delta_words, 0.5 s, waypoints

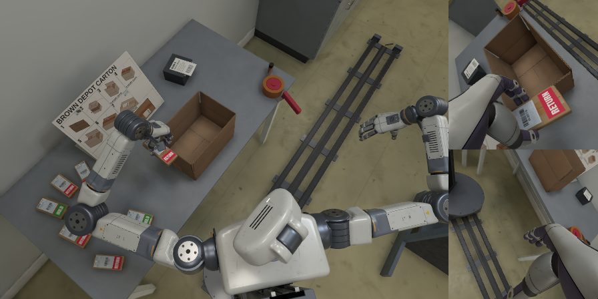R 631 994 488, 18 98 -1, -98 18 6, 96, tips 15 -12 123, 21 106 124, 4 107 125, -12 107 122, -28 104 102. L -206 957 423, -16 96 -21, -59 -26 -76, 49, tips 15 -10 124, 24 -74 125, 6 -74 125, -10 -43 56, -22 -42 51. Base. Camera 1227, 3 92 40, 100 -3 0

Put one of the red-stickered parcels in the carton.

R right 0 tipaway 0t500500500i500500501m500500500r500500500l499500500 L right 78 down 32 away 100 tipnear 4 tipleft 3 close 15t501484499i500508498m500508498r500500500l500500500 B500500500
